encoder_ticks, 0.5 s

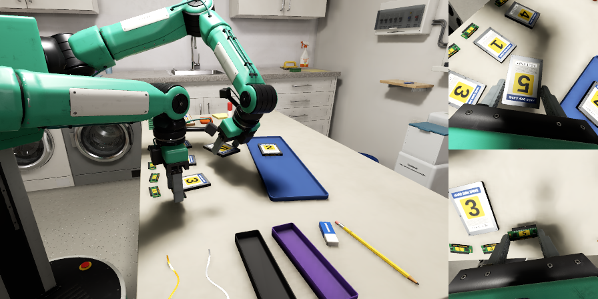R joints 90 -14 -100 73 -88 80 -153, 497 236 845, 1 0 -100, 86 -50 0, 54. L joints -58 129 28 94 118 -92 9, 469 475 871, -59 16 -79, 25 97 0, 69. Torso joints 561. Camera 908 -124 1163, -55 74 -38, 80 60 0
3071,1883,910,2875,1051,2959,310,54,1389,3518,2371,3113,3385,999,2147,69,561

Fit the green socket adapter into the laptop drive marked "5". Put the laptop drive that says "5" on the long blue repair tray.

3104,1918,934,2957,1066,2980,335,44,1375,3524,2404,3074,3616,1056,2456,59,561
